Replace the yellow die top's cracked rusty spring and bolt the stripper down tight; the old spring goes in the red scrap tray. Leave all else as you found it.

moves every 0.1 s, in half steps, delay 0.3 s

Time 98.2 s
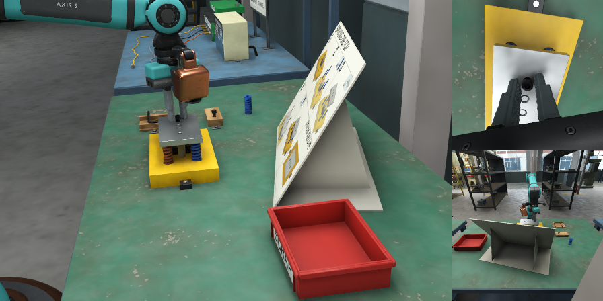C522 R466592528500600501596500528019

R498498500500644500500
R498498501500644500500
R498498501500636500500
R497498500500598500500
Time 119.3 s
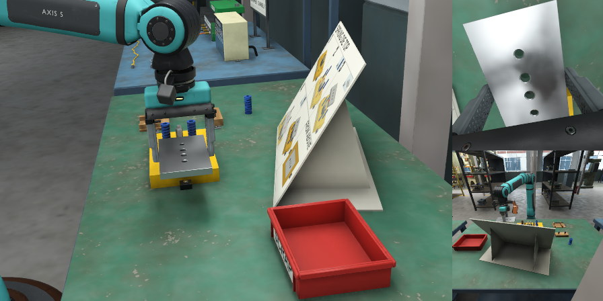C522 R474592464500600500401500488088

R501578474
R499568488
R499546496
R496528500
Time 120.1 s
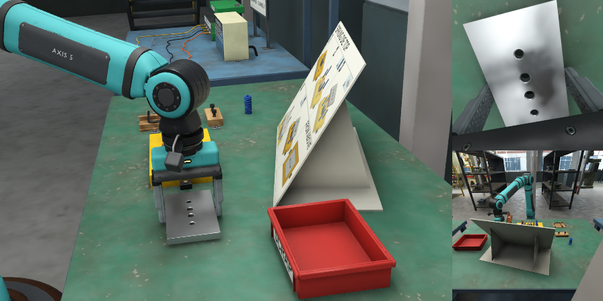C522 R475614453500600500401500488088

hold
R498498502500500500518
hold
R498500502
hold
R498496500
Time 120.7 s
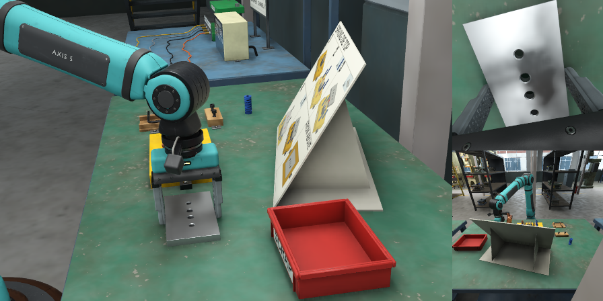C522 R475614453500600500401500488105

R498474502
R498448502
R495418509
R491400521500500500460
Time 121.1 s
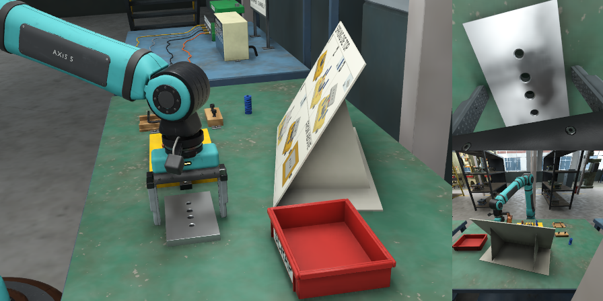C522 R475614453500600500401500488106

R484394544500500500460
R477400570500500500460
R470422595500500500460
R466446611500500500471
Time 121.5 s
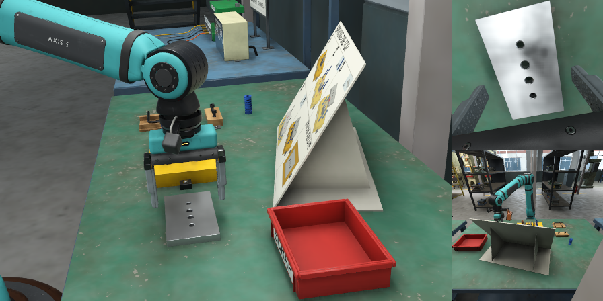C522 R474601455500600500401500488094

R465472623
R462488626
R462498628
R462502626
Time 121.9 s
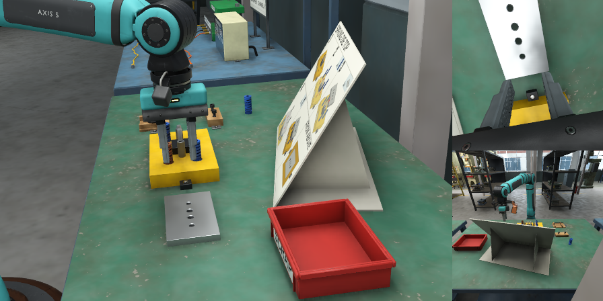C522 R470589471500600499401500488036

R466510615
R472514597
R480514562
hold
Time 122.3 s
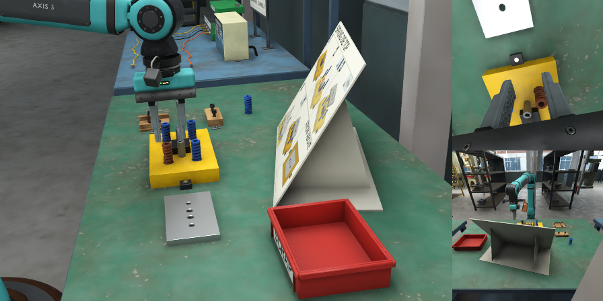C522 R464588491500600499401500488036

R495502509
hold
hold
R498524502
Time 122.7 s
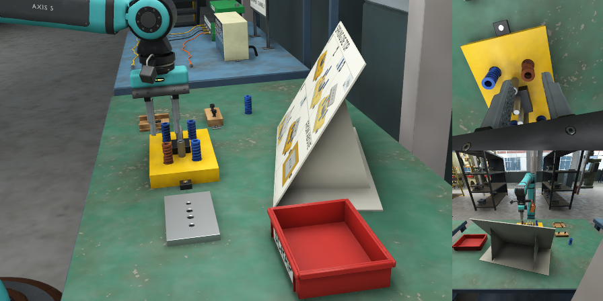C522 R462590502500600499401500488036

R498550500
R498562500
R498552500
R498532502
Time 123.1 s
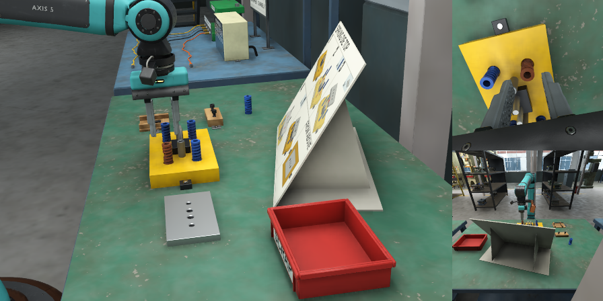C522 R461594502500600500401500488036

hold
hold
R498498500500500500464
hold
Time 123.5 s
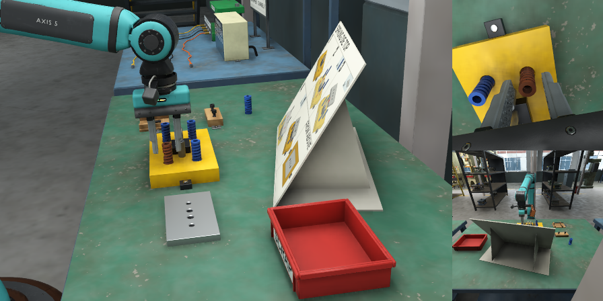C522 R462601502500600500401500488036

hold
hold
hold
hold
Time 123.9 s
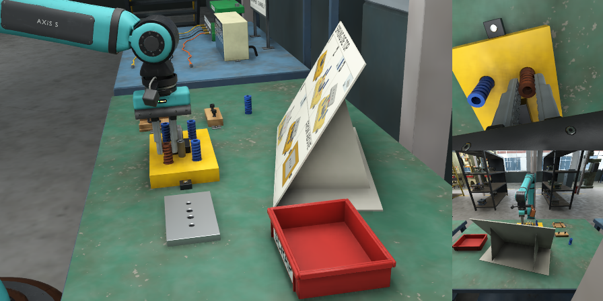C522 R462601502500600500401500488019

R496470500
R498442500
R498418498
R503412492
R522420468
R546430441
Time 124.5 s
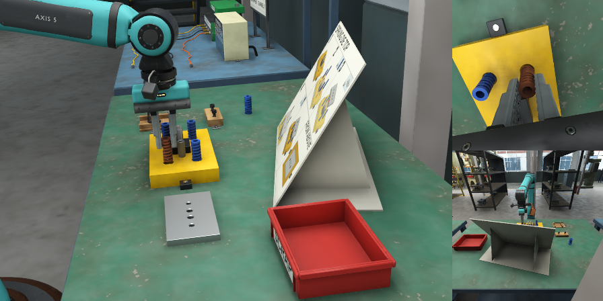C522 R462594502500600500401500488019

R569452416
R579472401
R584486396
R584494392
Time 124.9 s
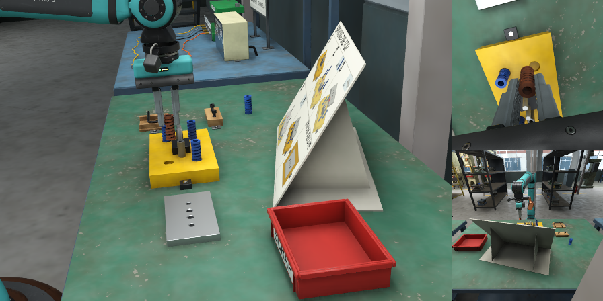C522 R468582494500600500401500488019

R584496392
R584498392
R584498394
R584498394
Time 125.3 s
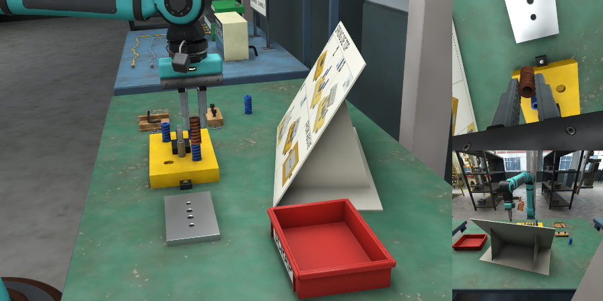C522 R482581476499600500401499488019

R584498394
R584498394
R584498394
R584498392
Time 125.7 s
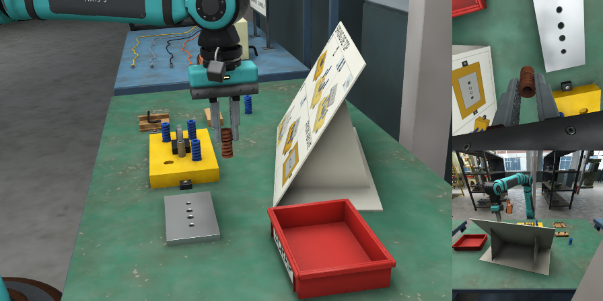C522 R497581458499600500401499488019

R584498394
R584500394
R584510396
R579522399
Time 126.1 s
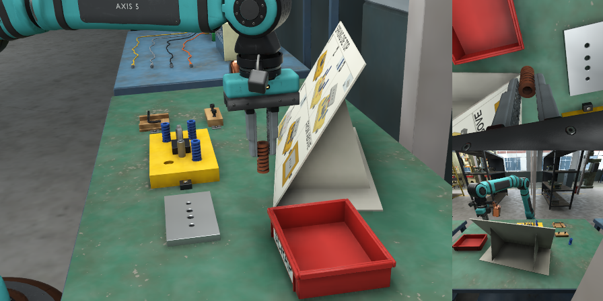C522 R511581440499600500401499488019

R565544417
R546556439
R524546467
R510524485
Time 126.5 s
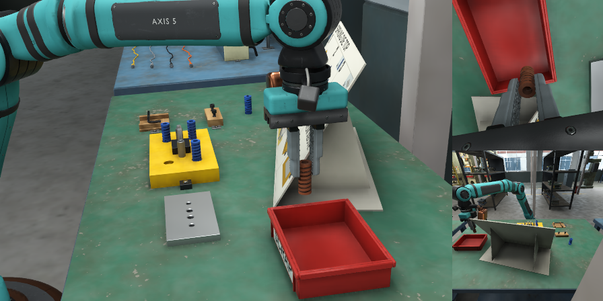C522 R525585424499600500401499488019

hold
hold
hold
R498522502
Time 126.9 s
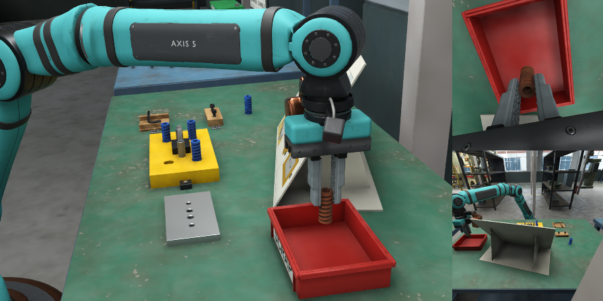C522 R528591419500600500401500488019

R498546502
R498566502
R498566500
R496552500
R496536500
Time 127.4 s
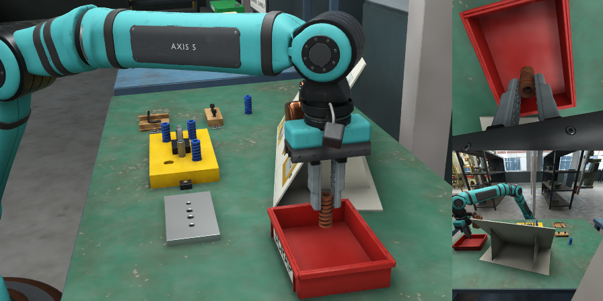C522 R528596419500600500401500488019

R498518502500500498500
R498506502
hold
hold
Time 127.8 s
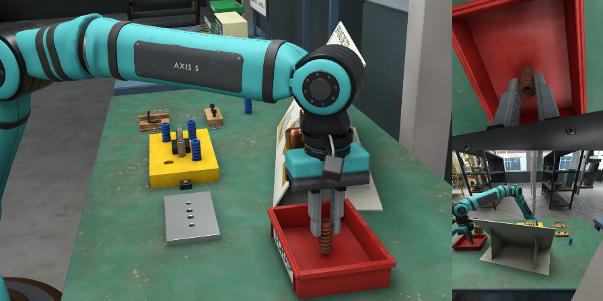C522 R528605419500600500401500488019

R498498500500500500523
hold
hold
hold
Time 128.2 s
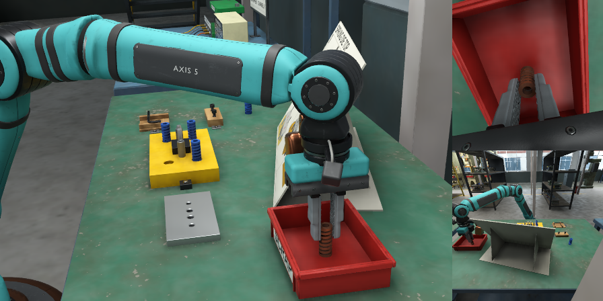C522 R528605419500600500401500488021

R496492501
R496470501
R496444501
R487418506
R472406517
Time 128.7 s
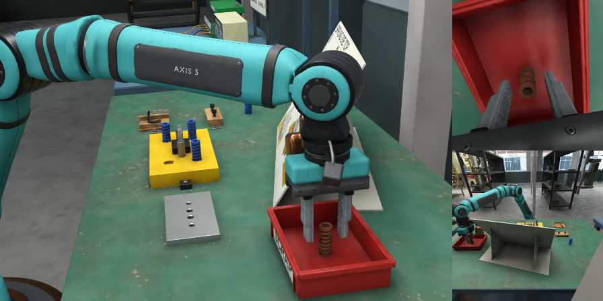C522 R528605419500600500401500488042

R439414535
R411434553
R394462575
R396482594
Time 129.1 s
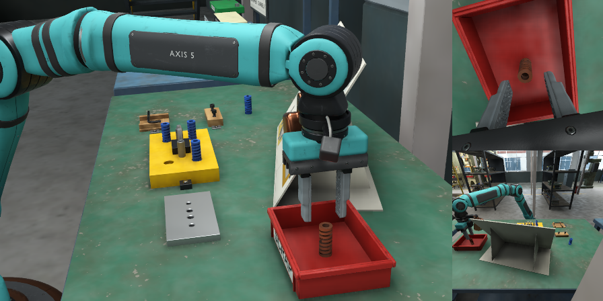C522 R526593421500600500401500488042

R416492612
R440496626
R463498636
R480498643
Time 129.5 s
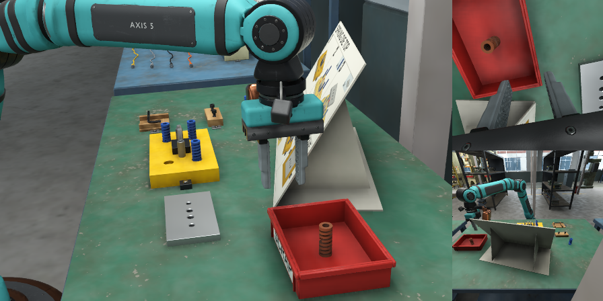C522 R510587433500600500401500488042

R492496646
R498496645
R500496645
R502498645
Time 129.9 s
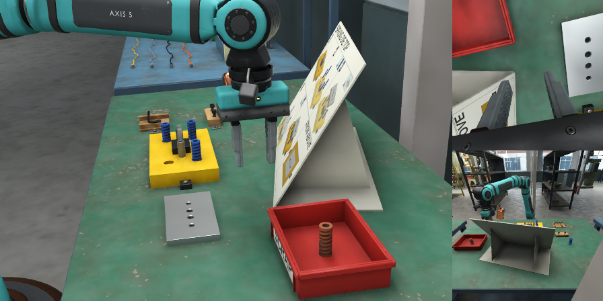C522 R504587455500600499401500488042

R502496647
R502496647
R502496645
R502498645
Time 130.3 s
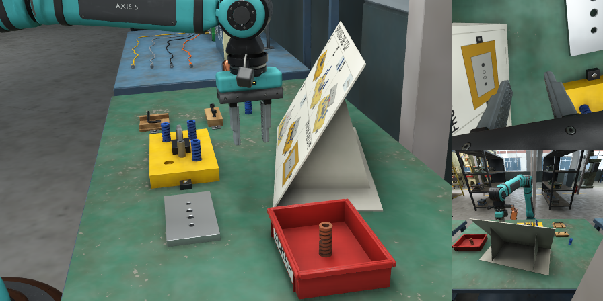C522 R504587479500600499401500488042

R502498645
R502498645
R502496645
R504496646
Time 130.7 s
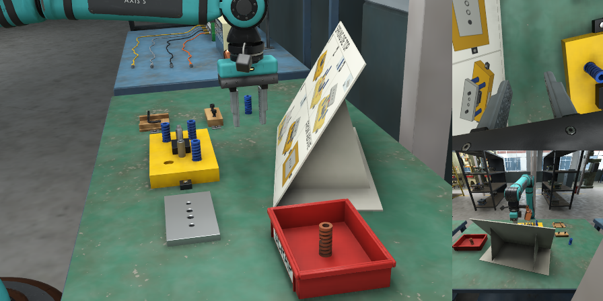C522 R505587504500600499401500488042

R504496646
R504498648
R502498647
R502498647
